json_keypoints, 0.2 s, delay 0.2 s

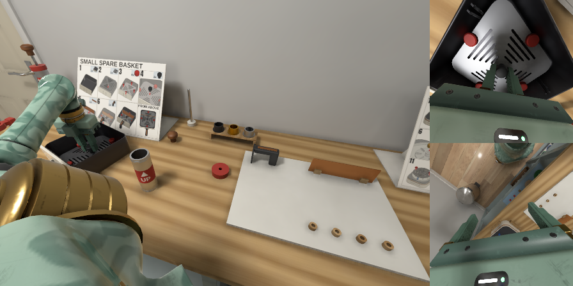R 346 -221 350, 0 0 -100, 0 100 0, 110. L 111 738 44, 0 0 -100, 79 -62 0, 23. Base. Head 52 37. Camera 144 69 448, 49 62 -61, 78 -62 0
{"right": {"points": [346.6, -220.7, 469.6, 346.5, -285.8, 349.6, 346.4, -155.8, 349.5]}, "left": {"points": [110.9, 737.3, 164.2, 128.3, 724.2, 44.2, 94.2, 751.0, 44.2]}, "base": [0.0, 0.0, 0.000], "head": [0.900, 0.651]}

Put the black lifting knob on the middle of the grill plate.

{"right": {"points": [346.5, -221.6, 469.4, 346.4, -286.6, 349.4, 346.4, -156.6, 349.4]}, "left": {"points": [110.6, 736.5, 165.3, 131.8, 720.2, 45.3, 90.0, 753.5, 45.3]}}
